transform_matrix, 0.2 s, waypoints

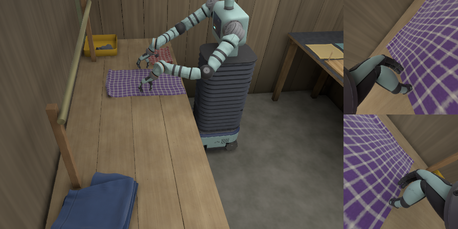R 617 -8 834, -1 0 -100, 100 -1 -1, 42, tips 13 12 105, 18 66 105, 3 67 105. L 621 282 832, -1 0 -100, -100 0 1, 42, tips 13 -12 104, 17 -66 105, 3 -66 105. Base. Camera 711 1752 1893, -14 -74 -66, -99 15 4
right matrix: 0.010 1.000 -0.005 0.617 1.000 -0.010 0.003 -0.008 0.003 -0.005 -1.000 0.834; gripper: 0.042; thumb: 0.013 0.012 0.105; index: 0.018 0.066 0.105; middle: 0.003 0.067 0.105
left matrix: -0.002 -1.000 -0.013 0.621 -1.000 0.002 -0.003 0.282 0.003 0.013 -1.000 0.832; gripper: 0.042; thumb: 0.013 -0.012 0.104; index: 0.017 -0.066 0.105; middle: 0.003 -0.066 0.105
base: 0.000 0.000 0.000

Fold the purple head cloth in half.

right matrix: 0.010 1.000 -0.002 0.616 1.000 -0.010 0.003 -0.008 0.003 -0.002 -1.000 0.834; index: 0.018 0.067 0.105; middle: 0.003 0.066 0.105
left matrix: -0.001 -1.000 -0.009 0.620 -1.000 0.001 -0.003 0.282 0.003 0.009 -1.000 0.833
